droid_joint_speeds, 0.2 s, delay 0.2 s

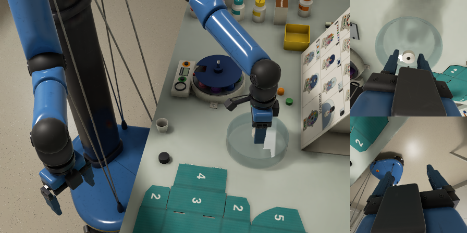R joints 34 8 102 0 -110 -34, 412 -442 144, 0 0 -100, 0 -100 0, 94. L joints -17 37 42 0 -79 56, 611 58 61, 0 0 -100, 64 -77 0, 52. Torso joints 833. Base. Camera 1046 -717 1113, -47 48 -75, 75 66 -5

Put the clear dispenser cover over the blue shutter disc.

[0.00, 0.00, 0.00, 0.00, 0.00, 0.00, 0.00, 0.00, 0.01, -0.01, 0.00, 0.01, 0.00, 0.73, 0.000, 0.000, 0.000, 0.00]
